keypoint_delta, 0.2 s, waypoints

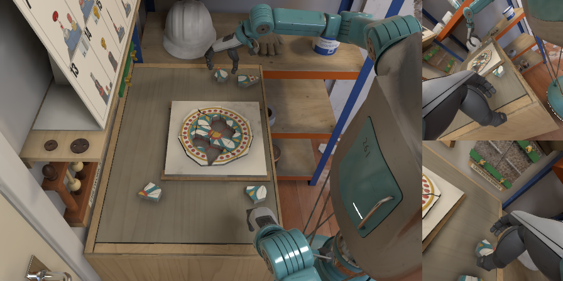R 47 771 919, -2 100 -1, -96 -2 29, 63, tips 15 8 124, 21 86 125, 4 86 125. L 122 755 310, 0 100 0, 22 0 -98, 50, tips 15 -14 125, 21 -79 126, 4 -79 125. Base. Camera 842, 1 79 62, 100 -1 0

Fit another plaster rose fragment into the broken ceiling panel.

R496512518495498489513501510t500500500i500499500m500499500 L500500500501501496500501505t500501500i500499500m500500500 B500500500
